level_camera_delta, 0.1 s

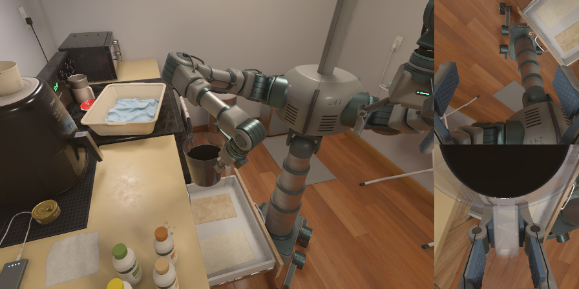R 21 545 568, -31 88 37, 75 -2 66, 18. L 322 263 343, 0 100 0, -88 0 48, 96. Base. Camera 1170, 1 62 78, 100 -1 0

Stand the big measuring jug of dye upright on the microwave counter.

R501496500503500504482 L501500500500500500500 B500500500
